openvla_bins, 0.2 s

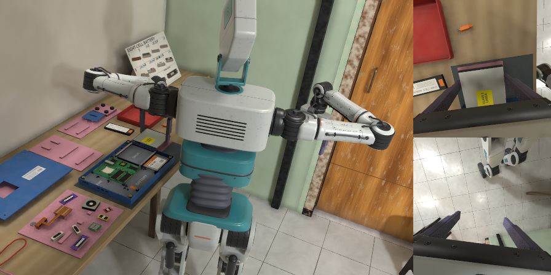R 431 30 1842, -12 85 51, -73 -43 54, 128. L -243 -15 2023, -11 85 51, 90 30 -31, 125. Base. Camera 1094, 12 -85 -51

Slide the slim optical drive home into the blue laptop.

128 128 128 128 128 128 255 128 130 129 128 128 128 227 128 128 128
